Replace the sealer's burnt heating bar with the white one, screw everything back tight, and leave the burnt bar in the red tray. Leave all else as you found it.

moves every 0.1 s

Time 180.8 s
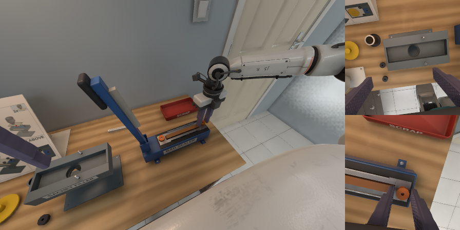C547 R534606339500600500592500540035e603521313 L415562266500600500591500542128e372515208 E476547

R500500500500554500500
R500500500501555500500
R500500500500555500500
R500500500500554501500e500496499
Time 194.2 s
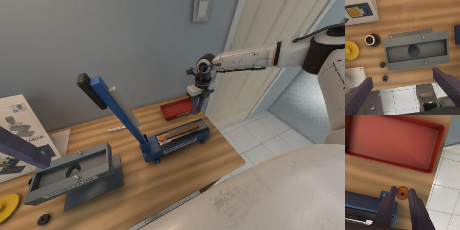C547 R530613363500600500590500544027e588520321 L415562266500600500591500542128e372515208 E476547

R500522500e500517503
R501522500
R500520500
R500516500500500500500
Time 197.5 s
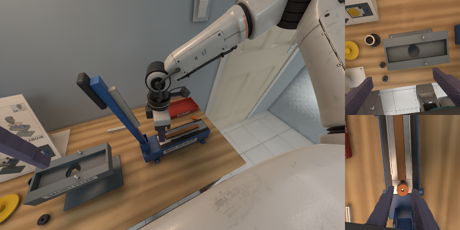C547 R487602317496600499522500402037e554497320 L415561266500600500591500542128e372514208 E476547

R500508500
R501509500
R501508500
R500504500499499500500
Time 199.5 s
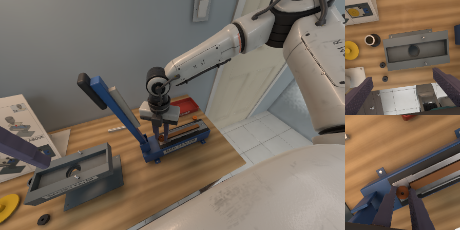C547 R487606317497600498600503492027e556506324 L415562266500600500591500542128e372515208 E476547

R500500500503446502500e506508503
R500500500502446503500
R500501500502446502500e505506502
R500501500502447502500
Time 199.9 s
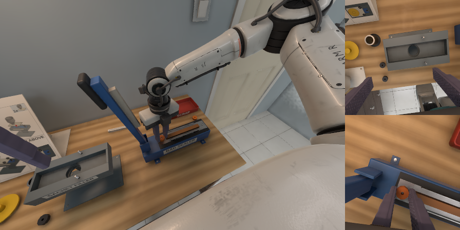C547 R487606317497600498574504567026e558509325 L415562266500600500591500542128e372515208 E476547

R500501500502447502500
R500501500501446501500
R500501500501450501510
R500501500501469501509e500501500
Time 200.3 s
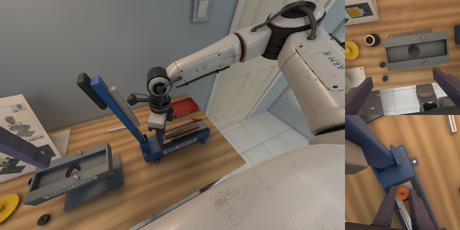C547 R487606317496600497514503599026e560513326 L415562266500600500591500542128e372515208 E476547

hold
hold
R500501500501500500500
hold
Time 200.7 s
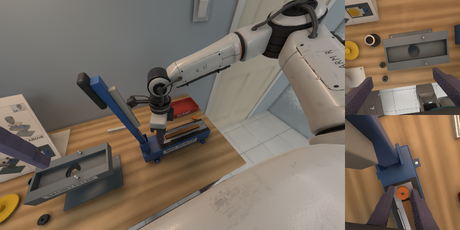C547 R487606317496600498504502600035e559512326 L415561266500600500591500542128e372514208 E476547

R500499500500504500500
R500499501499524499500
R500500501498544499500
R500500500498553499500
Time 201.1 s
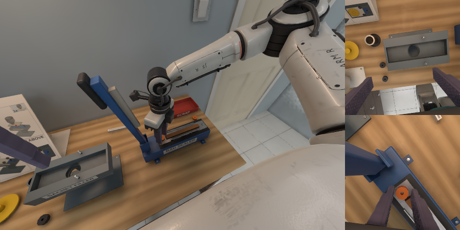C547 R487606317496600498547504588035e559511326 L415561266500600500591500542128e372514208 E476547

R500500499498555499500
R500500500498555499500e495490497
R500500500498554499500
R500500500498554499500
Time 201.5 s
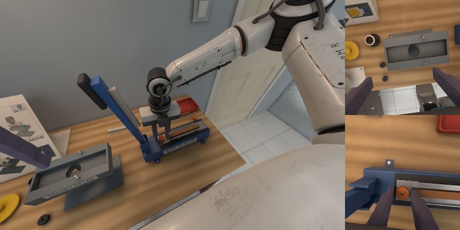C547 R487606317496600498597504524035e558508325 L415562266500600500591500542128e372515208 E476547

R500500500497555499500
R500500500498555499500
R500500500498555499500e494488495
R500500500498555499500
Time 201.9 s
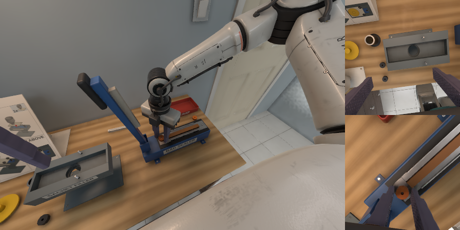C547 R487606317496600498588503452035e556504323 L415562266500600500591500542128e372515208 E476547

R500499500498551499500
R500500500498531499500
R500500500499511500500
hold
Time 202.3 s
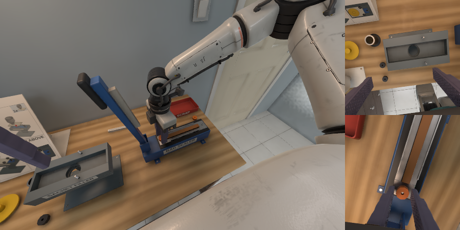C547 R487606317496600498555500416035e555501322 L415561266500600500591500542128e372514208 E476547

R500500500500499500465
hold
hold
hold
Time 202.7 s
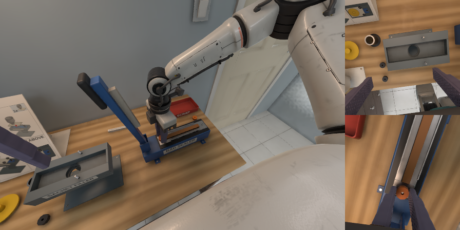C547 R487606317496600498555500417027e555501322 L415561266500600500591500542128e372514208 E476547

hold
hold
R500500500500496500500
R500500500501477500500
R500500500502456501500
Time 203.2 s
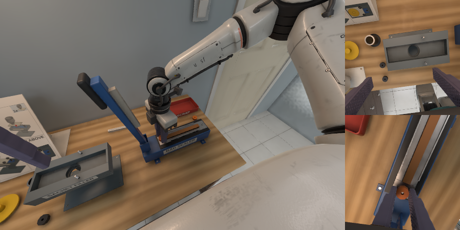C547 R487606317496600497567500426026e555502322 L415561266500600500591500542128e372514208 E476547

R500500500503447502500e505508503
R500500500503446502500
R500500500503445502500
R500500500503445502500
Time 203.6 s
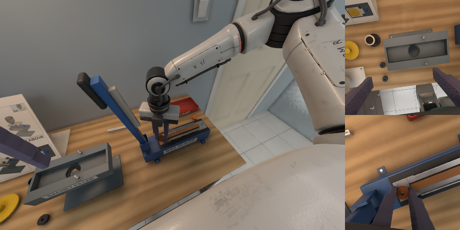C547 R487606317497600498600503499026e557506324 L415561266500600500591500542128e372514208 E476547

R500500500502445503500e507508503
R500500500502445502500
R500500500502446502500
R500500500502446502500
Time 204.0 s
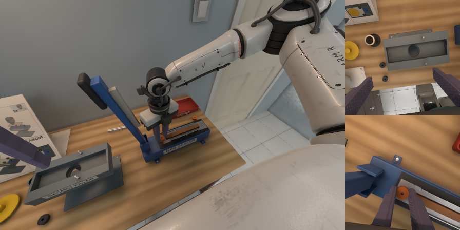C547 R487606317497600498575504566026e558510325 L415562266500600500591500542128e372515208 E476547

R500500500501445502500e505507502
R500500500501449501510
R500500500501468501509
hold
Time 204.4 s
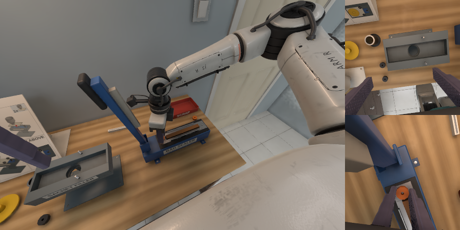C547 R487606317496600497506503600026e560513326 L415562266500600500591500542128e372515208 E476547

hold
hold
hold
hold
hold
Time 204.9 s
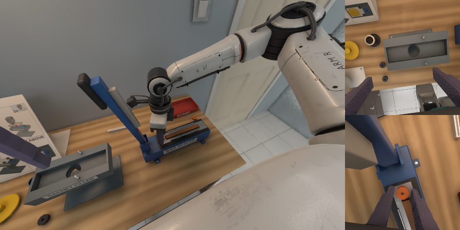C547 R487606317496600498504503600035e560513326 L415562266500600500591500542128e372515208 E476547

R500500500499523499500
R500500500498546499500e497492498
R500500500498554499500
R500500500498555499500
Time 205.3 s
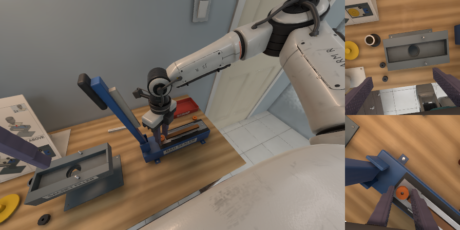C547 R487606317496600498565504576035e559511326 L415562266500600500591500542128e372515208 E476547

R500500500498555499500
R500500500498555499500e496491497
R500500500498554499500
R500500500497554499500
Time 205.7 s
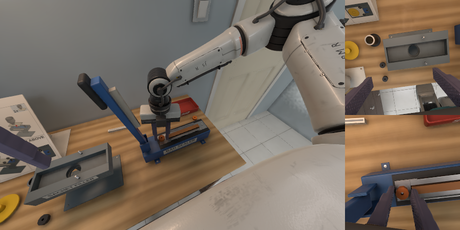C547 R487606317496600498600504503035e558507325 L415562266500600500591500542128e372515208 E476547

R500500499497555499500e495490496
R500500500498555498500
R500500500498555499500
R500500501498551499500
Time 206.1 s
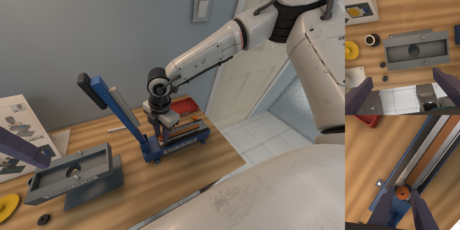C547 R487606317496600498576502435035e556503323 L415562266500600500591500542128e372515208 E476547

R500500500498531499500
R500500500499511500500
hold
R500500500500499500465
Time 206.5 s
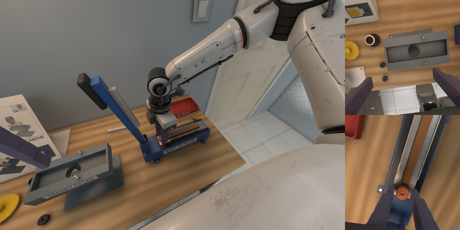C547 R487606317496600498555500416035e555502322 L415562266500600500591500542128e372515208 E476547

hold
hold
hold
hold
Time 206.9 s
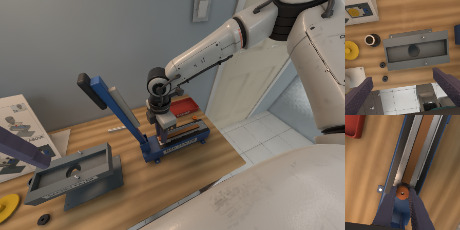C547 R487606317496600498556500417026e555502322 L415562266500600500591500542128e372515208 E476547

hold
R500500500501497500500
R500500500501477500500
R500500500502456501500e502505502
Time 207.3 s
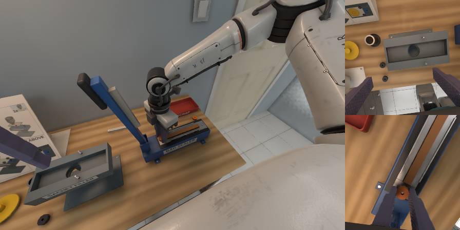C547 R487606317497600497567500426026e555503323 L415562266500600500591500542128e372515208 E476547

R500500500503447502500
R500500500503445502500
R500500500503445502500
R500500500503445502500
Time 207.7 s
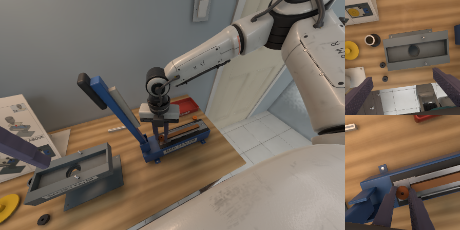C547 R487606317497600498600503509026e556507324 L415562266500600500591500542128e372515208 E476547

R500500500502445503500
R500500500502446503500e506507502
R500500500502446502500
R500500500502445502500
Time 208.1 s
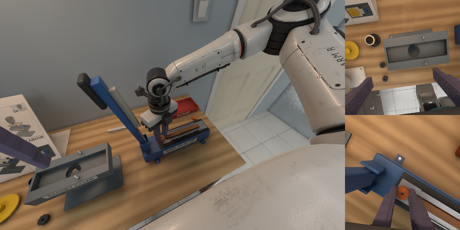C547 R487606317496600498560503580026e558510325 L415562266500600500591500542128e372515208 E476547

R500500500502445502500
R500500500502449501510
R500500500501469500509e500503501
R500500500500489500500
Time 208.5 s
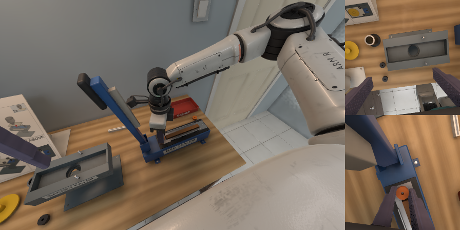C547 R487606317496600498505502600028e560513326 L415562266500600500591500542128e372515208 E476547

hold
hold
hold
R500500500500504500500
R500500500499523500500
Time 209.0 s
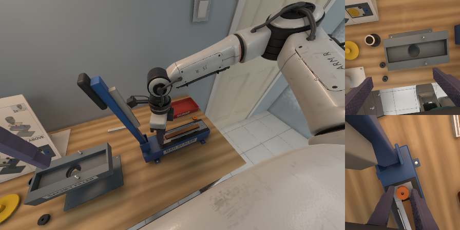C547 R487606317496600498506502600035e560513326 L415562266500600500591500542128e372515208 E476547

R500500500498544499500e497493498
R500500500498553499500
R500500500498555499500
R500500500497555499500e496491497
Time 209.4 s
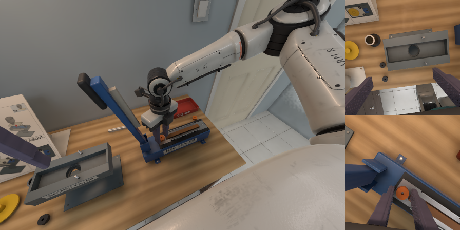C547 R487606317496600498564504576035e559510326 L415562266500600500591500542128e372515208 E476547

R500500500498555499500
R500500500498555499500
R500500500497554499500
R500500500497554499500
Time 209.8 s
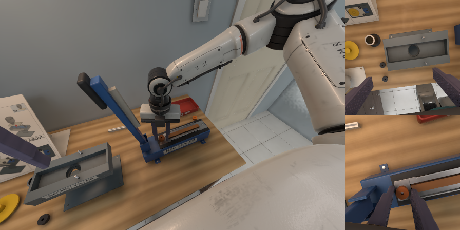C547 R487606317495600498600504493035e558507324 L415561266500600500591500542128e372514208 E476547

R500500500498555498500e493488496
R500499500498555498500
R500499501498551499500
R500500500498531500500
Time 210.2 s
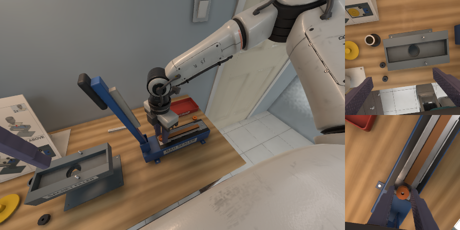C547 R487606317496600498563501422035e555502323 L415562266500600500591500542128e372515208 E476547

R500500500499511500500
R500500500
R500500500500500500465
hold
